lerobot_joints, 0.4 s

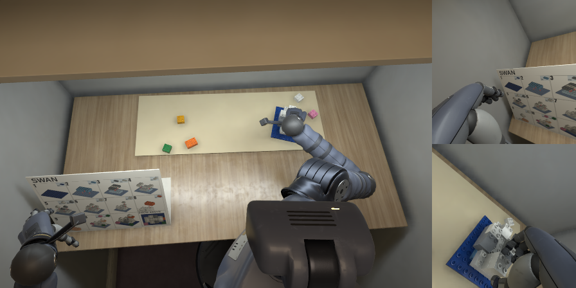R joints -34 34 29 136 5 -102 53, 253 -498 92, -22 -12 -97, 49 -87 0, 25, tips 15 19 124, 15 75 125, 6 43 73, -10 40 65, -22 39 57. L joints 61 64 -35 119 66 -94 41, 503 313 340, 0 0 -100, -100 0 0, 96, tips 15 12 123, 21 -106 124, 4 -106 125, -13 -107 122, -28 -104 102. Torso joints 734. Camera 167 85 1098, 24 -29 -93, -74 -68 2
{"right_j1.pos": -34.1, "right_j2.pos": 33.8, "right_j3.pos": 28.7, "right_j4.pos": 136.3, "right_j5.pos": 4.8, "right_j6.pos": -102.1, "right_j7.pos": 52.9, "right_grip.pos": 26, "right_thumb_x.pos": 15.1, "right_thumb_y.pos": 18.6, "right_thumb_z.pos": 124.3, "right_index_x.pos": 14.7, "right_index_y.pos": 74.7, "right_index_z.pos": 125.1, "right_middle_x.pos": 6.5, "right_middle_y.pos": 43.3, "right_middle_z.pos": 73.4, "right_ring_x.pos": -10.0, "right_ring_y.pos": 40.2, "right_ring_z.pos": 64.6, "right_little_x.pos": -21.5, "right_little_y.pos": 39.1, "right_little_z.pos": 57.3, "left_j1.pos": 60.9, "left_j2.pos": 64.5, "left_j3.pos": -34.7, "left_j4.pos": 119.3, "left_j5.pos": 65.7, "left_j6.pos": -94.3, "left_j7.pos": 41.1, "left_grip.pos": 100, "left_thumb_x.pos": 15.0, "left_thumb_y.pos": 12.0, "left_thumb_z.pos": 123.1, "left_index_x.pos": 21.1, "left_index_y.pos": -105.6, "left_index_z.pos": 124.2, "left_middle_x.pos": 4.0, "left_middle_y.pos": -106.2, "left_middle_z.pos": 125.3, "left_ring_x.pos": -12.6, "left_ring_y.pos": -106.9, "left_ring_z.pos": 121.5, "left_little_x.pos": -28.2, "left_little_y.pos": -104.4, "left_little_z.pos": 102.2, "t1.pos": 734.5}

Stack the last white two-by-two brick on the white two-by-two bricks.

{"right_j1.pos": -31.6, "right_j2.pos": 34.3, "right_j3.pos": 35.4, "right_j4.pos": 137.2, "right_j5.pos": 9.7, "right_j6.pos": -105.3, "right_j7.pos": 52.0, "right_grip.pos": 28, "right_thumb_x.pos": 15.2, "right_thumb_y.pos": 17.0, "right_thumb_z.pos": 124.4, "right_index_x.pos": 14.7, "right_index_y.pos": 76.2, "right_index_z.pos": 125.1, "right_middle_x.pos": 6.5, "right_middle_y.pos": 43.4, "right_middle_z.pos": 73.6, "right_ring_x.pos": -10.0, "right_ring_y.pos": 40.3, "right_ring_z.pos": 65.2, "right_little_x.pos": -20.8, "right_little_y.pos": 38.8, "right_little_z.pos": 59.6, "left_j1.pos": 61.0, "left_j2.pos": 64.4, "left_j3.pos": -34.7, "left_j4.pos": 119.3, "left_j5.pos": 65.7, "left_j6.pos": -94.4, "left_j7.pos": 41.1, "left_grip.pos": 100, "left_thumb_x.pos": 15.0, "left_thumb_y.pos": 12.0, "left_thumb_z.pos": 123.1, "left_index_x.pos": 21.1, "left_index_y.pos": -105.6, "left_index_z.pos": 124.2, "left_middle_x.pos": 4.0, "left_middle_y.pos": -106.2, "left_middle_z.pos": 125.3, "left_ring_x.pos": -12.6, "left_ring_y.pos": -106.9, "left_ring_z.pos": 121.5, "left_little_x.pos": -28.2, "left_little_y.pos": -104.4, "left_little_z.pos": 102.2, "t1.pos": 734.4}
